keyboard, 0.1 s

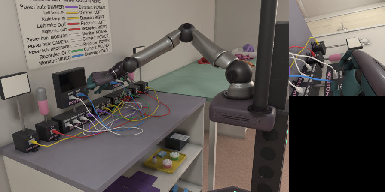R -278 335 1151, -70 69 18, -51 -31 -80, 27, tips 16 18 107, 16 76 108, 7 44 75, -10 40 66, -22 39 59. Base. Camera 519, -1 30 95, 100 5 0

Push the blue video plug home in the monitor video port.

> d14 r5 s9 z5
